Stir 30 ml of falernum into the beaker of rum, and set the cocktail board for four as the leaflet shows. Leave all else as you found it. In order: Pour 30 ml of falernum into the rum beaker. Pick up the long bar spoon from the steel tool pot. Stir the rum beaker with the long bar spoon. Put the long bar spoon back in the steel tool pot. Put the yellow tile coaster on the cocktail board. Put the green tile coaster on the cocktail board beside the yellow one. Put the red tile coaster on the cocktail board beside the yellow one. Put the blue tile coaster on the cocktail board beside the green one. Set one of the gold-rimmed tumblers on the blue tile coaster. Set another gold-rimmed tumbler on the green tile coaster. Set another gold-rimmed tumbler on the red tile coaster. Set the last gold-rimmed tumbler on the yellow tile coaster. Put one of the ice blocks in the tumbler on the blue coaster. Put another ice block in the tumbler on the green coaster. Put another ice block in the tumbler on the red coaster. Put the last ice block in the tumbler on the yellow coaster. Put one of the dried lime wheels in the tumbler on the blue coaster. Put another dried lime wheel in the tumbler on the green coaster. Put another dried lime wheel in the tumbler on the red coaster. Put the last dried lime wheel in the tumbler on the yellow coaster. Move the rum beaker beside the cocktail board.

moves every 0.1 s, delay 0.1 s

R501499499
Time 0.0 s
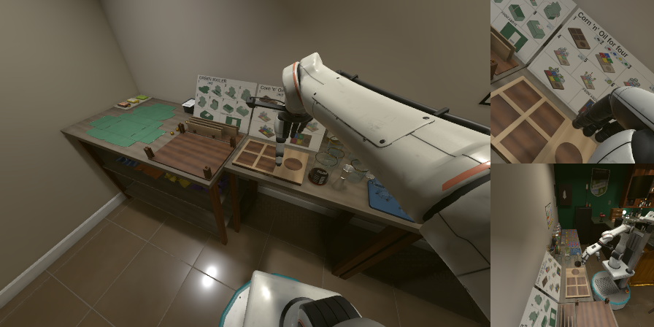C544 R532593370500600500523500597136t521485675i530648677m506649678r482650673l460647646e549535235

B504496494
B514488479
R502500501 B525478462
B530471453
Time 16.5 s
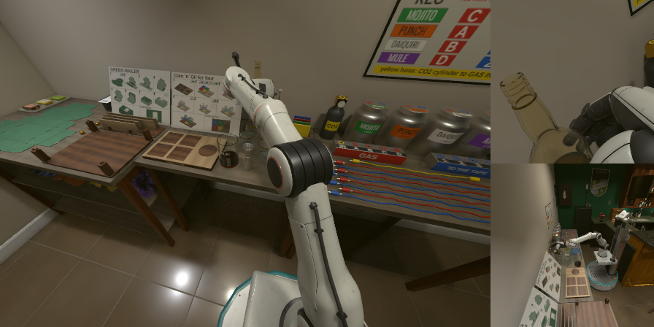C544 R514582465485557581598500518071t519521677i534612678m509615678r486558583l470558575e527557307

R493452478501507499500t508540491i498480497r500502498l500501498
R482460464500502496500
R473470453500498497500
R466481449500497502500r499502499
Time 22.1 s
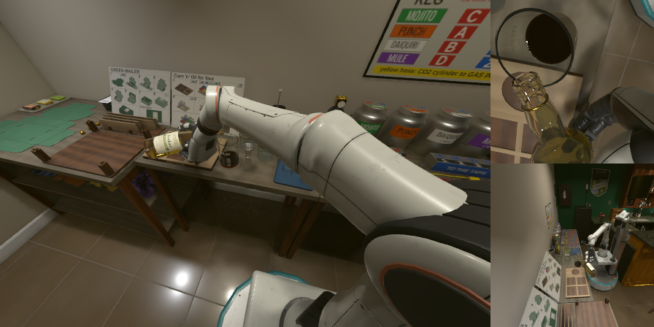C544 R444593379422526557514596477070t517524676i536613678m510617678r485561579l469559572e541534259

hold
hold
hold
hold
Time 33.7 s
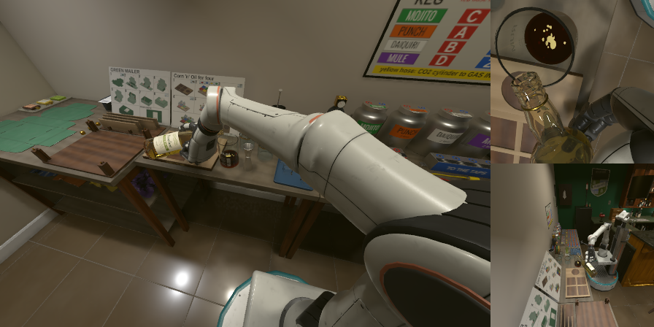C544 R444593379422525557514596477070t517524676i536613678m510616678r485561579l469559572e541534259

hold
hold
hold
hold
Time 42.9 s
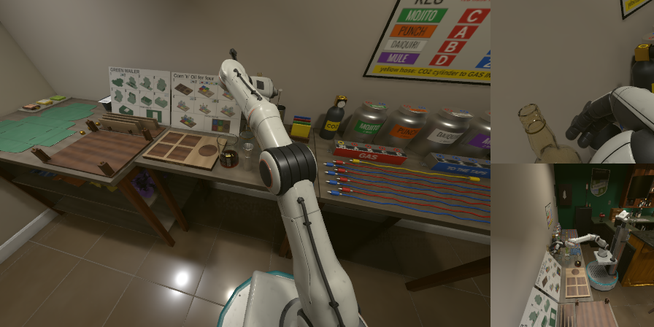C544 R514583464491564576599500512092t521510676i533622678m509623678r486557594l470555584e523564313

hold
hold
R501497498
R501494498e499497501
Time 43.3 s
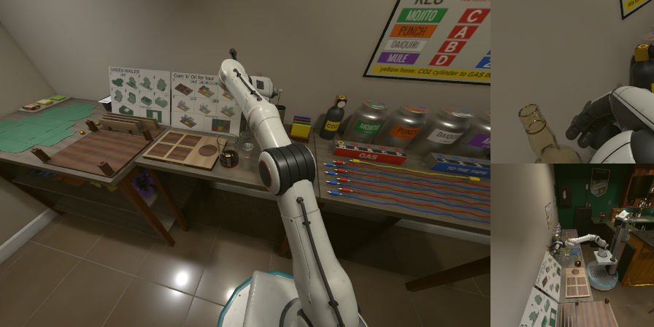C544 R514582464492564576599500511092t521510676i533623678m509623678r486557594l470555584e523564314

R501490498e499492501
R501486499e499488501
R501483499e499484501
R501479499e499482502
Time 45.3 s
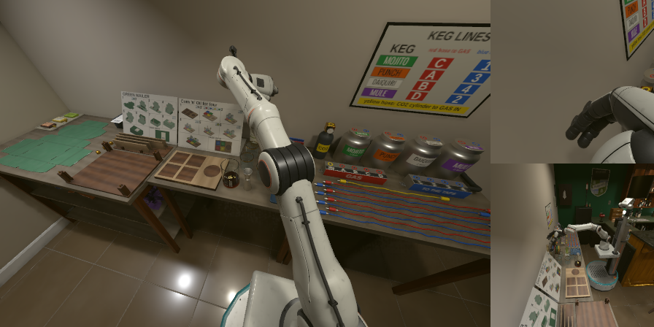C544 R514580464492564576599500511092t521510676i533623678m509623678r486557594l470555584e523566314

R501481499e499483501
R501480499e499482501
R501481498e499481501
R501480498e499482501
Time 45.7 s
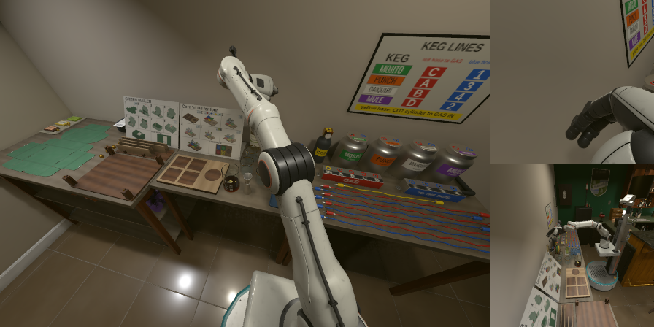C544 R514581464492564576599500511092t521510676i533623678m509623678r486557594l470555584e523566314

R501479498e499482501
R501479498e499483502
R501481499e499483501
R501481499e499482501
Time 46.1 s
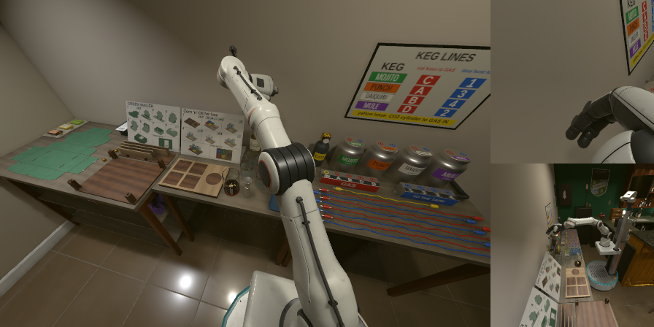C544 R514580464492564576599500511092t521510676i533623678m509623678r486557594l470555584e523566314

R501480498e499481501
R501479498e499482501
R501481498e499482501
R501481498e499482501
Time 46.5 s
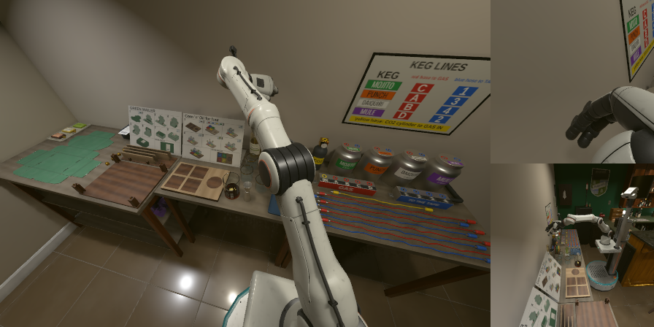C544 R514580464492564576599500511092t521510676i533623678m509623678r486557594l470555584e523566314

R501480498e499482501
R501482498e499482501
R501486499e500481500
R501490499e500485500
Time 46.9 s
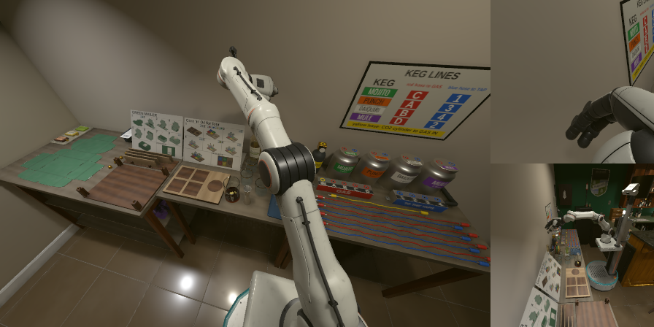C544 R514581464492565576599500511092t521510676i533623678m509623678r486557594l470555584e523566314

R501494498e500493500
hold
hold
hold
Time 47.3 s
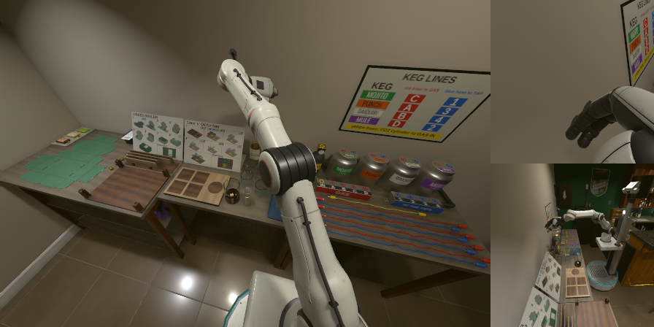C544 R514582464492564576599500511092t521510676i533623678m509623678r486557594l470555584e523564313

hold
B502505502
B505516505
B510530509
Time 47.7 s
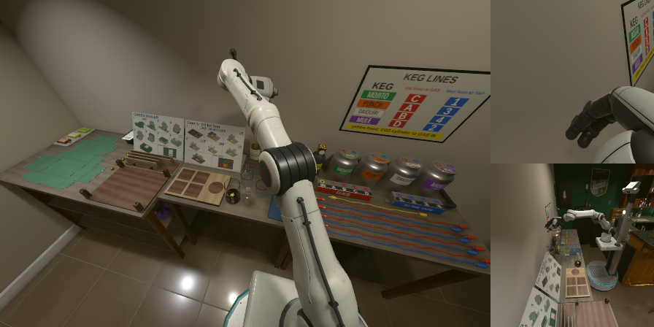C544 R514582464491564576599500511092t521510676i533623678m509623678r486557594l470555584e523564313

B514542513
B516550516
B518555518
B518555518
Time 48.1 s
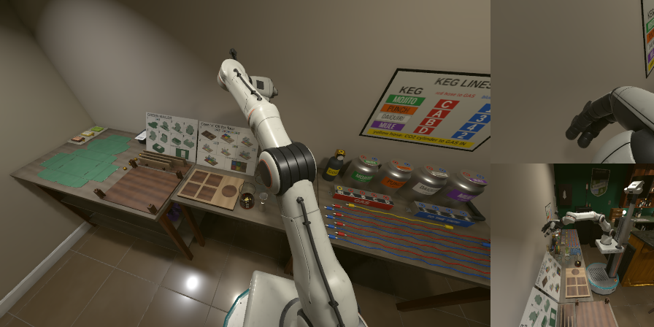C544 R514582464491564576599500511092t521510676i533623678m509623678r486557594l470555584e526564312

B516550517
B514544515
B510532511
B506519506
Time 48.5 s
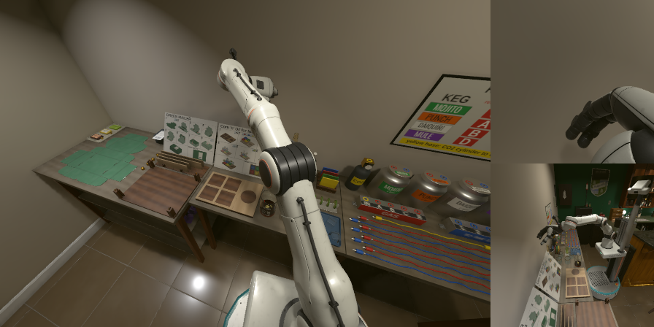C544 R514582464492565576599499511092t521510676i533623678m509623678r486557594l470555584e524564313

hold
hold
hold
hold
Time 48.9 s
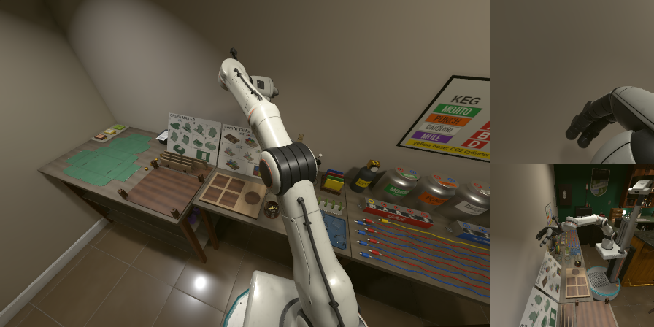C544 R515582464492564576599500511092t521510676i533623678m509623678r486557594l470555584e523564313

hold
hold
hold
R507502494499500499500t500502500i500498500m500498500
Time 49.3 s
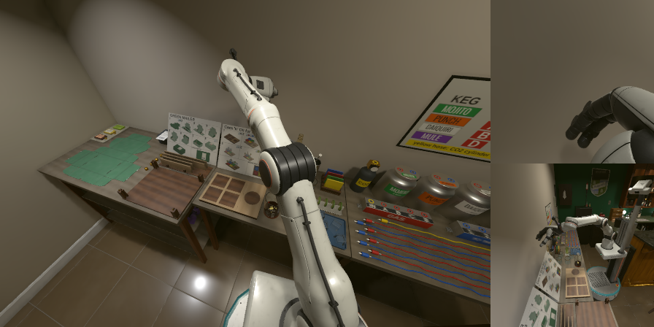C544 R514582464492564576599500511092t521510676i533623678m509623678r486557594l470555584e523564313

R515507490497501497500t500508500i500493500m500493500
R525513484495501495500t500512500i500488500m500488500
R532517480493500494500t500512500i500488500m500488500
R540522475492500492500t500511500i500488500m500488500
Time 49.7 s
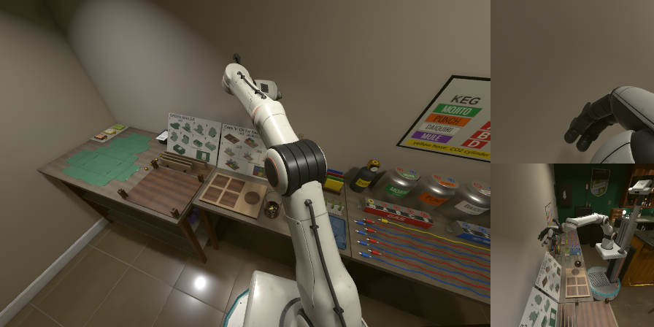C544 R522587459496569572599495511074t521518677i533614678m509614678r486557594l470555584e526560310

R544524471491499491500t500510500i500488500m500488500
R545525470491499490500t500509500i500489500m500488500
R544525469492498490500t500509500i500495500m500495500
R545527469492498491500t500498500m500499500
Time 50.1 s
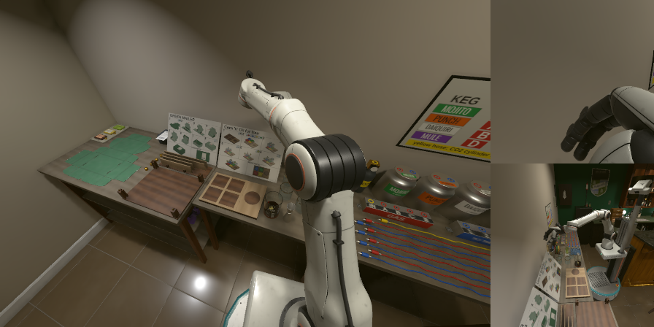C544 R539597449504576565598484514050t521529677i533601678m509601678r486557594l470555584e533550300

R545526468492497491500t501507499i500495499m500496499r500500498l500501499
R544525469492496491500t500501500i500498500m500498500r499500500l500501500
R544525468492496492500t500507499i500497499m500497499
R545525468492496493500t501519496i499491498m500491497r500501497l501500498
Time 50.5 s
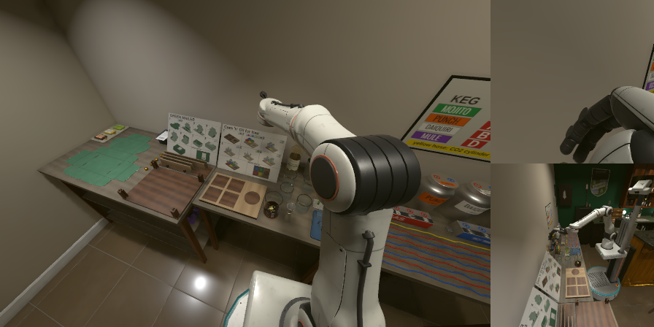C544 R561611434512582555593471523040t522535676i533596678m509597677r486557593l469556584e540543290

R544525467492496493500t500502500i500499500m500499500r500500501l501500500
R544526467492496493500t501510498i499496499m500495499r500500498l501500498
R543525467492495494500t499489502i501506501m500506502r500500502l500500502
R537521470493496496500
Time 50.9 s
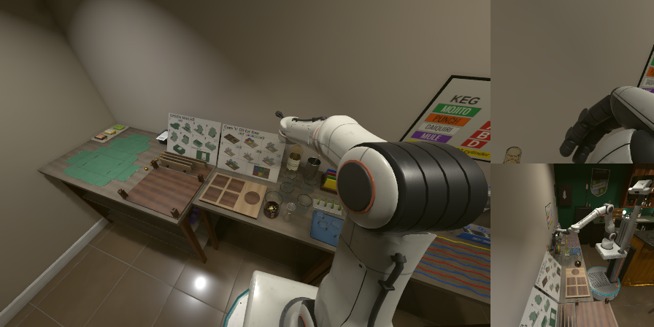C544 R580623420517587547587465534026t522544675i533592677m509592676r486557592l470556583e545539282

R532518473495497497500t499491502r500500502
R522512482496498497500i500502501
R514508488497499498500
R506503494
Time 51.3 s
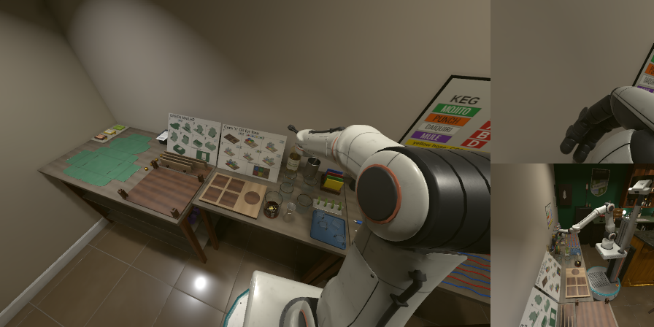C544 R593631411518589541584464541040t521535677i534597678m509597678r486557594l470556585e548537276

hold
hold
hold
R504505502499500500500t500504500i500497500m500498500
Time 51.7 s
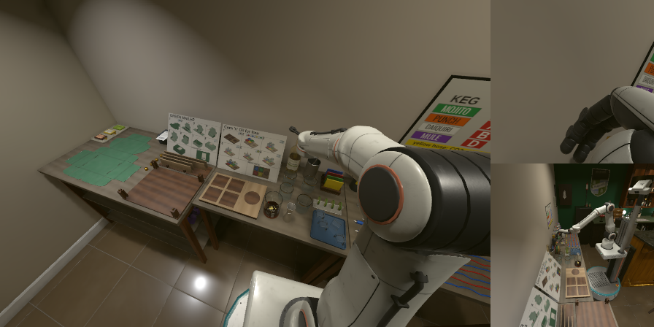C544 R593631410519589541584464541040t521535677i534597678m509597678r486557594l470556585e549537276

R508512505t500506500i500495500m500496500
R510521508498500500500i500495500m500496500
R508525509t500505500i500494500m500496500
R504522507t500504500i500494500m500496500
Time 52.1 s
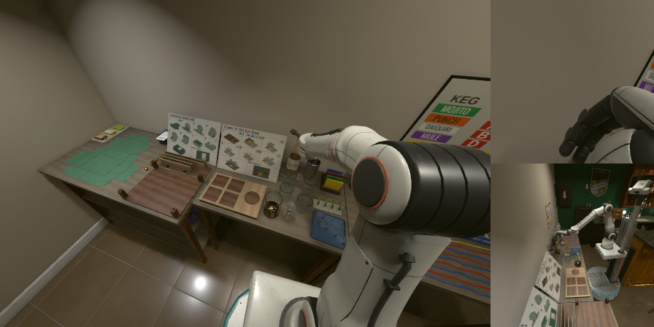C544 R597638413519591538584465542031t521541677i534592678m509593678r486557594l470556585e550539281

R501515504t500504500i500494500m500496500
R500506501t500504500i500494500m500496500
R500501499500500500500t500504500i500494500m500496500
Rt500504500i500494500m500496500
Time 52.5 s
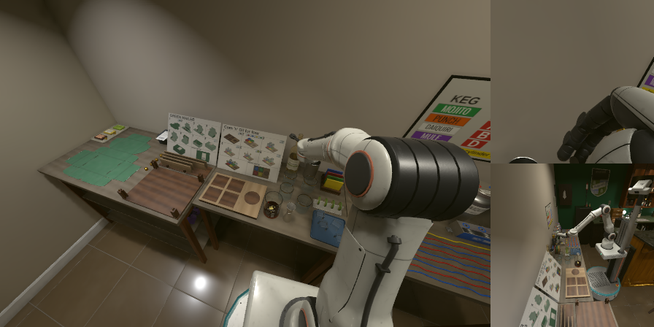C544 R597644415519590538584465542021t521545677i534586678m509589678r486557594l470556585e551541287

Rt500504500i500494500m500496500
Rt500504500i500494500m500496500
Rt500504500i500494499m500496500
Rt500505500i500495499m500496500
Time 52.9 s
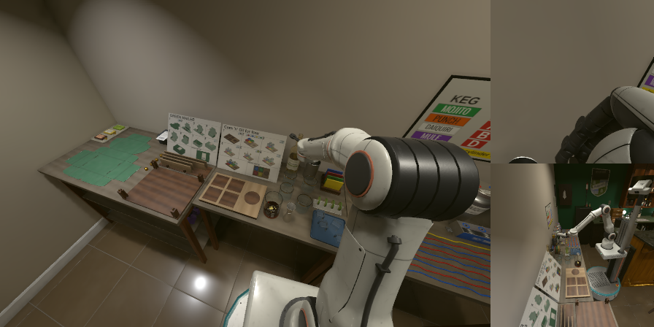C544 R597644415519591538584465542009t521551677i534578679m509584678r486557594l470556585e551541287

Rt500505500i500499500m500496500
Rt500505500m500495500
Rt500500499m500495500
Rt500498500m500495500
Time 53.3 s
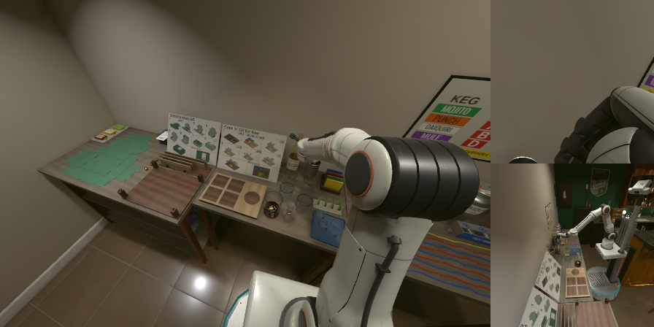C544 R597644415519591538584465542000t522556677i534576678m509579678r486557594l470556585e551541287

Rt500501500i500498500m500500499
Rt500505499i499497499m500501499r500500497l501500498
Rr500500496l501500496
Rr500500496
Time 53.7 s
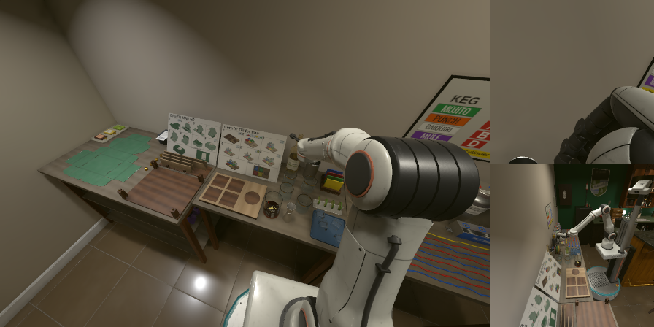C544 R597644415519591538584465542000t522557676i533574678m509577677r486557593l470556584e551541287

Rr500500496l500500496
R500498499r500501497l500501497
R501491502498500500500t500501500
R502483505496500501500l501500500
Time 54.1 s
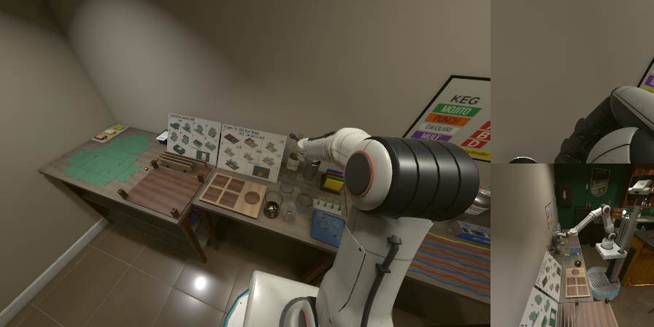C544 R597644415519591538584465542000t522559676i533574678m509577677r486557588l470556579e551541287

R503478507495500501500
R504476508495500501500r500500501
R505475509494500502500t500501500l500500501
R505476510494501502500m500500501
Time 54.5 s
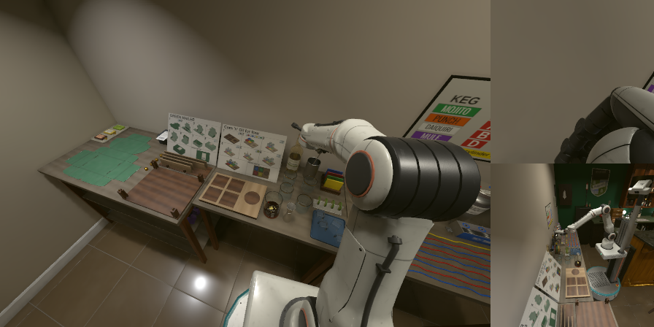C544 R598635418517594530584470545000t521558676i533574678m509577677r486558588l470556579e551541287

R504477512494500501500l500500501
R504477513493500501500r500500501
R505475515493500501500i500499500
R505475516493499502500
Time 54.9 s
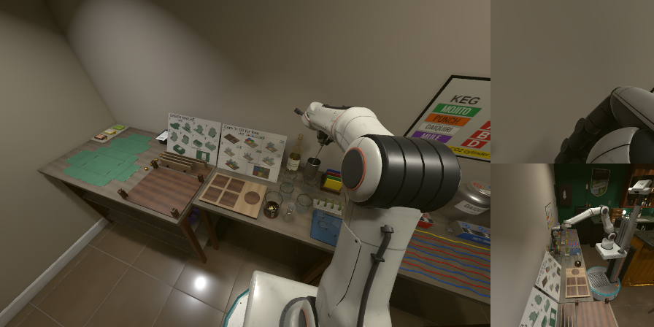C544 R600626423516596522585476547000t521558676i533574678m509577678r486558589l469556580e552543291

R506475516492499502500l501500501
R506474517492500501500
R505475517493500501500
R504477515493500501500
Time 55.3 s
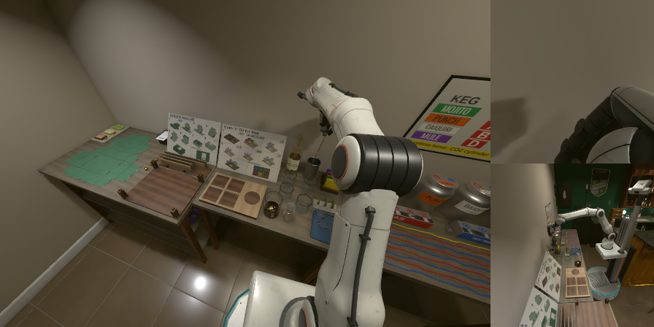C544 R602614431513599508586485549000t521558676i533574678m509577678r486558589l470556581e554550301

R505475511494500501500
R503472506496499501500
R497465496499500500500
R490462486501501499500
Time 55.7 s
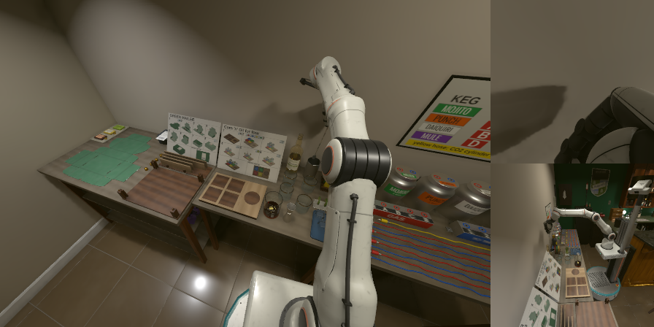C544 R603603435511599500586491551000t521558676i533574678m509577678r486558590l470556581e556559312

R477471475501501499500
R467485467500502500500
R462495464499502501500
R461498464498502501500
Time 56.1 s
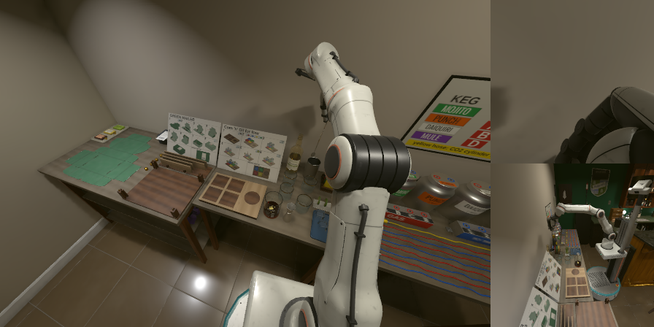C544 R592593424512599501587489549000t521558676i533574678m509577678r486558590l470556581e552551302

R461500465
R461501465
R461502463498499501500
R462503462
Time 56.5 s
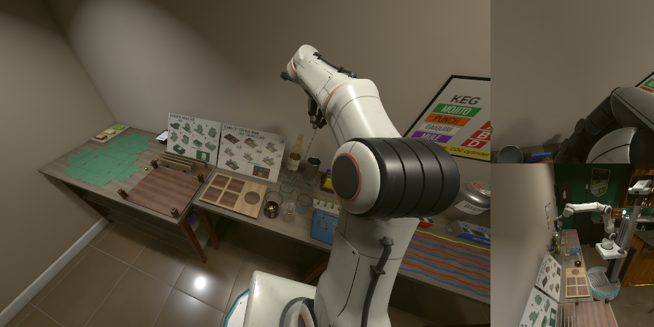C544 R576593409511599500587490548000t521558676i533574678m509577678r486558590l470556581e546541287

R462504463499498501500
R461504463499497500500
R461504462498496500500
R462504462498495501500
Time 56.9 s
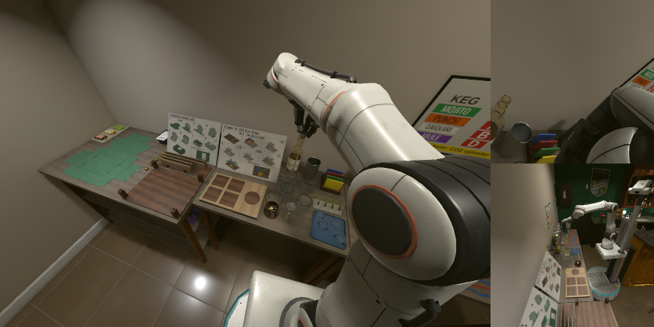C544 R559595393512599501585489551000t521558676i533574678m509577678r486558590l470556581e544536271

R462504462499494501500
R463505462499493501500
R465505464499492501500
R469505468499493501500
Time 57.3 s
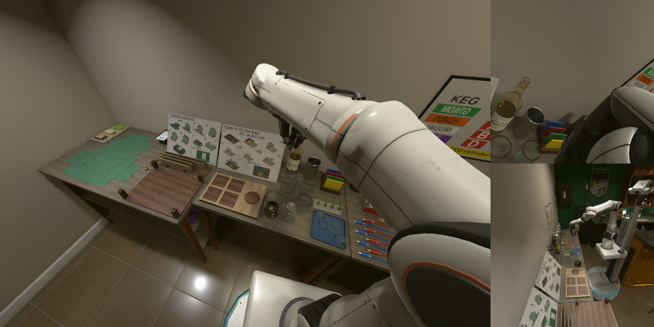C544 R543597377512599502580489559000t521558676i533574678m509577678r486558590l470556581e545533256

R476504476498495501500
R485503484498496501500
R494501493
hold
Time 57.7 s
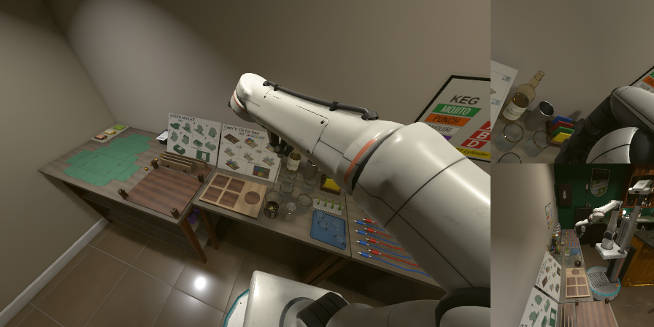C544 R534598368512599502575489565000t521558676i533574678m509577678r486558590l470556581e548533248

hold
R501500499
R500500499500500501500
hold
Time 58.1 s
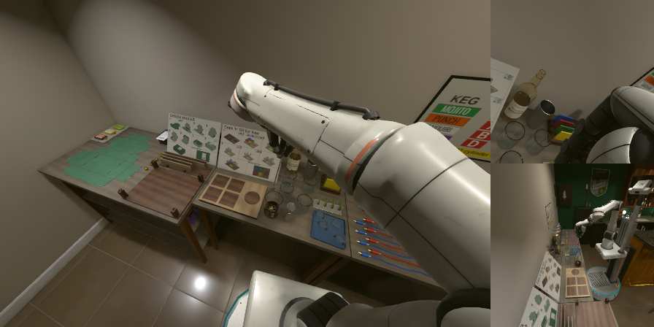C544 R534599368511599502575490565000t521558676i533574678m509577678r486558590l470556581e548533247

R502503499497500499500
R503510499493500497500
R502521500493500497500
R501533500496500499500
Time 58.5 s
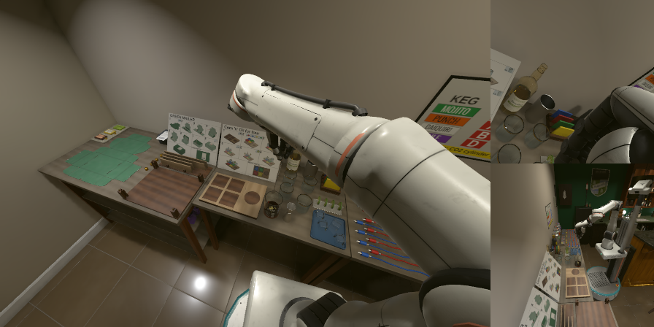C544 R534601367513599497575492565000t521558676i533574678m509577678r486558590l470556581e547533250

R501542499
R501544499
R501543499
R500541499
